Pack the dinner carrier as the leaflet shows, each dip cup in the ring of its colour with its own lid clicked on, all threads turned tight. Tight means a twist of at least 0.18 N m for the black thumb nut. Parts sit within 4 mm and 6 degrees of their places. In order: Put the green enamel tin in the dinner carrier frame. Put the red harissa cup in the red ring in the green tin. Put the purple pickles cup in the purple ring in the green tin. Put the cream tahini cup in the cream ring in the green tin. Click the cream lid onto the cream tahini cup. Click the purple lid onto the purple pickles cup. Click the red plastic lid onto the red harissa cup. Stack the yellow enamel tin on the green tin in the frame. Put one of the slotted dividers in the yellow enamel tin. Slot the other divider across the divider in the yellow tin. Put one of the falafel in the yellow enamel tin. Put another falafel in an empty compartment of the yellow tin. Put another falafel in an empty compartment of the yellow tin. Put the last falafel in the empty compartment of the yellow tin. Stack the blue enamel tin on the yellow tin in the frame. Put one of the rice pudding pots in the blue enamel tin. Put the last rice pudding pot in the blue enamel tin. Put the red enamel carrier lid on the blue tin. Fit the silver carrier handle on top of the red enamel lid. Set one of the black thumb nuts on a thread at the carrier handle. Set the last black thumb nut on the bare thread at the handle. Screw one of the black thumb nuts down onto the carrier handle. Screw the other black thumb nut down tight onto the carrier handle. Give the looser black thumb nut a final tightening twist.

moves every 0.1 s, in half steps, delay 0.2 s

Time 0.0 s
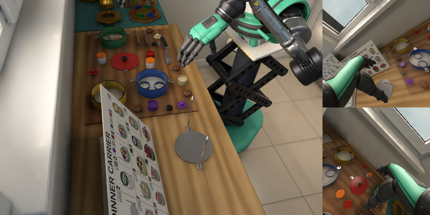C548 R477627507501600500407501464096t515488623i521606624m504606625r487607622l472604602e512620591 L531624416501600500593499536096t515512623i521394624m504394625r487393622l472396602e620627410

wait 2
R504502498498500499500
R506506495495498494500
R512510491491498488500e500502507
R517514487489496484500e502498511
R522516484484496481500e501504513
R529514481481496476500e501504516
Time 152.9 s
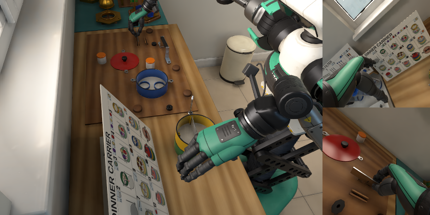C548 R471688551500600498402499482000t515542624i523555625m506554625r490540561l479540555e576626544 L529624323501600499598499519096t515512623i521394624m504394625r487393622l472396602e615626300

R532450402500474500500r500501497l500500498
R534456396500472500500
R536458395498472499500
R534458396498472499500t501518492r499501499l500501499
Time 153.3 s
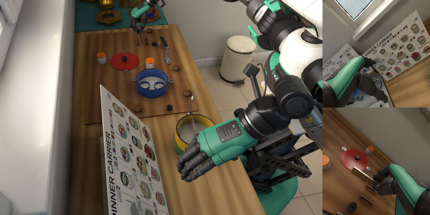C548 R476676536500600499405499469000t515542624i523555625m505554625r490540558l479540553e583626547 L529624323501600499598499519096t515512623i521394624m504394625r487393622l472396602e615626300

R534456396498472499500
R534458396498472499500e497490500
R536458395497472500500t501518493r500502499l500501499e494486498
R534458396499472502500e488484496
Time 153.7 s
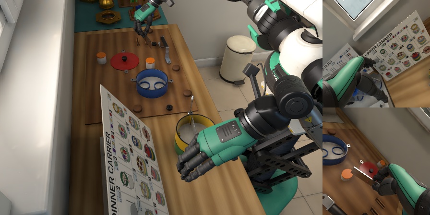C548 R484668515500600499413499451000t515542624i523555625m505554625r490542557l479541551e586626548 L529624323501600499598499519096t515512623i521394624m504394625r487393622l472396602e615626300

R536460395500472500500e483484493
R536464395498472499500e478480489 Le498500499
R536466395498472499500
R536468395500472500500
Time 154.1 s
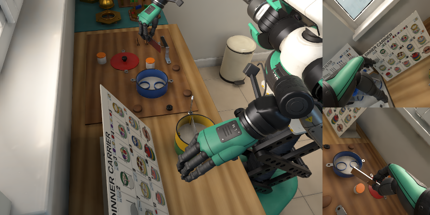C548 R491660494500600499424499435000t514542624i523555625m505554625r490543556l478542550e584623547 L529624323501600499598499519096t515512623i521394624m504394625r487393622l472396602e616626300

R537468393500472500500
R537472393497472500500
R537476393497472500500e463470473
R535478392499472502500e461466469
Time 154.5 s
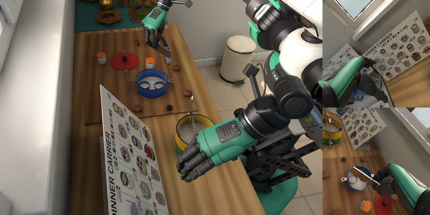C548 R498653473500600499438499422000t514542624i523555625m505554625r490543556l478542550e578618544 L529624323501600499598499519096t515512623i521394624m504394625r487393622l472396602e616626300

R535478392500472500500e455462460
R535480392500470500500e453466456
R536484390500470500500e451468449
R538486391497470500500e453470446
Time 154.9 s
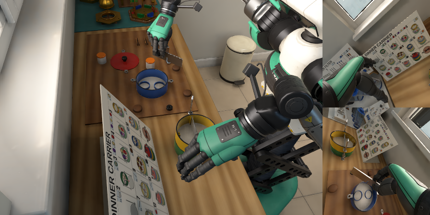C548 R505649451500600499454499411000t514542624i523555625m505554625r490543556l478542550e570612538 L529624323501600499598499519096t515512623i521394624m504394625r487393622l472396602e616626300

R538490391497472500500
R535490392497472500500
R536492390500472500500
R536492390500472500500e454484421
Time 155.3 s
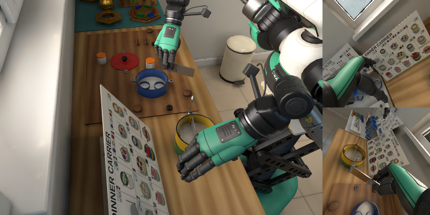C548 R513646429500600498473498404000t514542624i523555625m505554625r490543556l478542550e560606527 L529624323501600499598499519096t515512623i521394624m504394625r487393622l472396602e615626300

R538492391499472502500e459484418
R538494391497470500500e462488413
R538496391497470500500e466492408
R536508395499472502500e468502405
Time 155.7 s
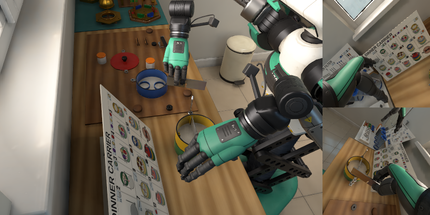C548 R521645407500600499493499400000t514542624i523555625m505554625r490543556l478542550e551602511 L529624323501600499598499519096t515512623i521394624m504394625r487393622l472396602e615626300

R532526402499476502500t500518492e474512414
R523562432500482500500e480524440
R512590464e483532470
R503590490
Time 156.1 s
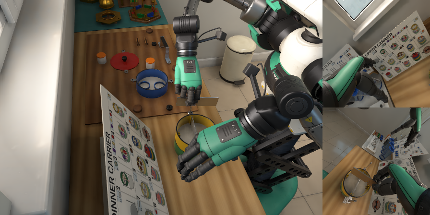C548 R528647386500600498512498401000t514542624i523555625m505554625r490543556l478542550e544602492 L529624322501600499598499519096t515512623i521394624m504394625r487393622l472396602e616626300

R502570501497500500500
R500538503
hold
hold
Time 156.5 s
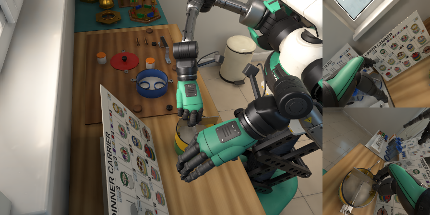C548 R530663381501600498516498401000t514542624i523555625m505554625r490543556l478542550e542608488 L529624323501600499598499519096t515512623i521394624m504394625r487393622l472396602e616626300

hold
hold
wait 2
R500500500501498496500
R499504502500498490500
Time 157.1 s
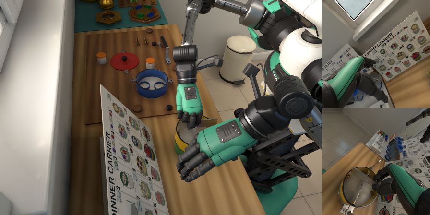C548 R530665382500600498516498401000t514542624i523555625m505554625r490543556l478542550e541609488 L529624323501600499598499519096t515512623i521394624m504394625r487393622l472396602e616626300

R497508500499498484500
R496510502499498482500
R499510502499498484500
R499512502
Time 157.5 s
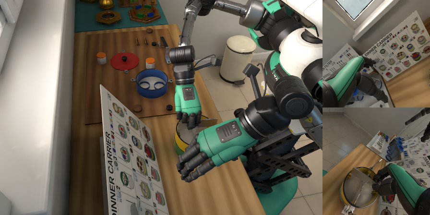C548 R529666382506600498517496402000t514542624i523555625m505554625r490543556l478542550e541612488 L529624322501600500598499519096t515512623i521394624m504394625r487393622l472396602e616626300

R500512500t500517493i499491497m500490495
R497508500
R496504499
R497502500498500509500
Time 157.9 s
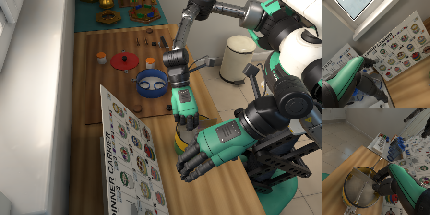C548 R529668382513599497518495402000t514542624i523555625m505554625r490543556l478542550e540616487 L529624323501600499598499519096t515512623i521394624m504394625r487393622l472396602e616626300

R504502501497500518500e506476512
R506502502496500519500
R506502502
R503504500
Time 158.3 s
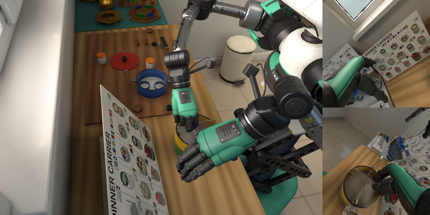C548 R529669382508600496518495402000t514542624i524554625m505554625r490543556l478542550e540615488 L529624322501600500598499519096t515512623i521394624m504394625r487393622l472396602e616626300

R502504497
R501504498
R502502504
R501502508
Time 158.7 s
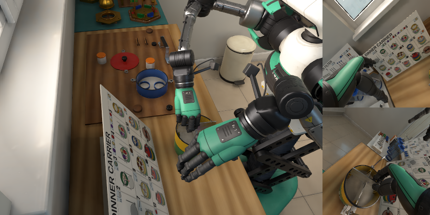C548 R529670382503600495518495402000t514542624i524554625m505554625r490543556l478542550e541613489 L529624323501600499598499519096t515512623i521394624m504394625r487393622l472396602e616626300

R501502506
R501504498
R500504493
R500504493
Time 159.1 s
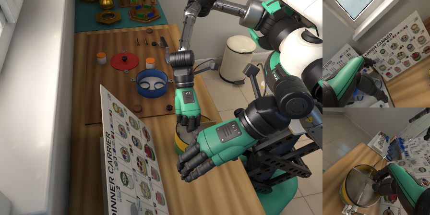C548 R530670382503600495518495402000t514542624i524554625m505554625r490543556l478542550e541613490 L529624323501600499598499519096t515512623i521394624m504394625r487393622l472396602e616626300

hold
R500502503
R500502507
R500504507
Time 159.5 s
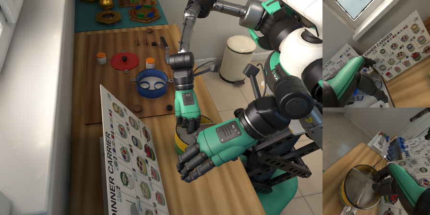C548 R529671381503600495518495402000t514542624i524554625m505554625r490543556l478542550e540614488 L529624322501600500598499519096t515512623i521394624m504394625r487393622l472396602e616626300

hold
R502504501
R501504498
R500508497
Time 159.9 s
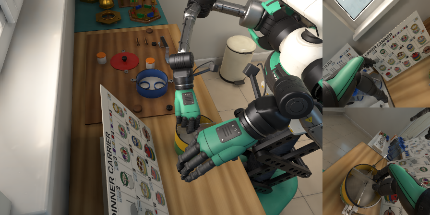C548 R529672382503600495518494402000t514542624i524554625m505554625r490543556l478542550e540614489 L529624323501600500598499519096t515512623i521394624m504394625r487393622l472396602e616626300

R497508498
R497510500
R498508499
R502504497
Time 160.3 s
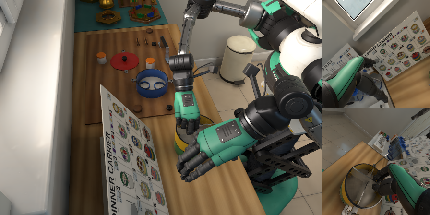C548 R529673382503600495518495402000t514541624i524554625m505554625r490543556l478542550e540615489 L529624323501600499598499519096t515512623i521394624m504394625r487393622l472396602e616626300

hold
R504500498i498491496
R504500501
R506500502
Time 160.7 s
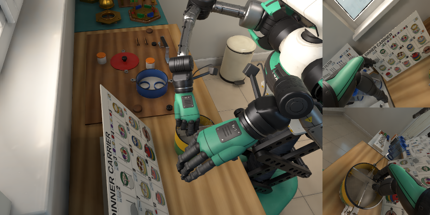C548 R529674381503600495518495402000t514541624i524554625m505554625r490543556l478542550e540616488 L529624323501600499598499519096t515512623i521394624m504394625r487393622l472396602e616626300

R504500505
hold
R499502504
R498502503
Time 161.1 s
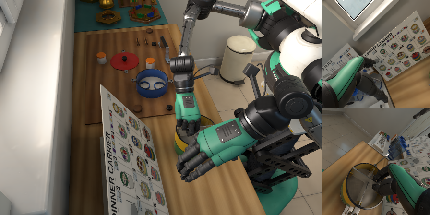C548 R530675382503600495518495402000t514541624i523554625m505554625r490543556l478542550e540616489 L529624322501600500598499519096t515512623i521394624m504394625r487393622l472396602e616626300

R496500502
R496500502
R496502499
R497502498
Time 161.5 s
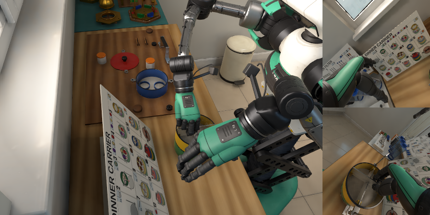C548 R530675382503600495518495402000t514541624i523554625m505554625r490543556l478542550e540616489 L529624322501600500598499519096t515512623i521394624m504394625r487393622l472396602e616626300

R500504497
R503506500
R503510500
R503514500m500489494
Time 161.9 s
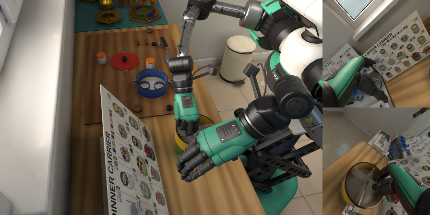C548 R529675382503600495518495402000t514541624i523554625m505554625r490543556l478542550e540616489 L529624323501600499598499519096t515512623i521394624m504394625r487393622l472396602e616626300

R500498500
hold
hold
hold
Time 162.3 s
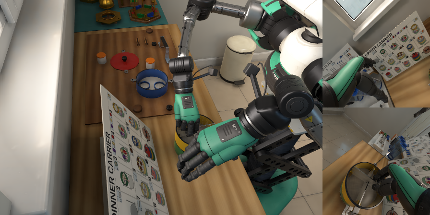C548 R529676382503600495518494402000t514541624i523554625m505554625r490543556l478542550e540617489 L529624323501600499598499519096t515512623i521394624m504394625r487393622l472396602e616626300

hold
hold
R503498500499500504500
R506494499498502513500
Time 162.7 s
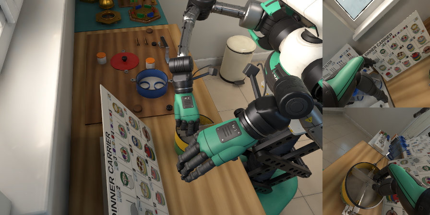C548 R529675382503600495518495402000t514541624i523554625m505554625r490543556l478542550e540617489 L529624323501600499598499519096t515512623i521394624m504394625r487393622l472396602e616626300

R510492500497502518500
R509496502498502513500
R506500502
R502502504
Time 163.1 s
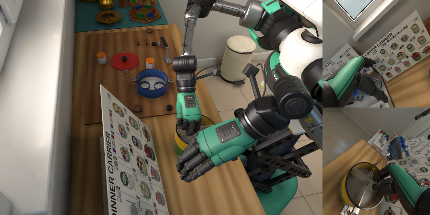C548 R530675382496600494518495402000t514541624i523554625m505554625r490543556l478542550e541614490 L529624322501600500598499519096t515512623i521394624m504394625r487393622l472396602e616626300

R498500503
R496500502
R494500501
R496500499
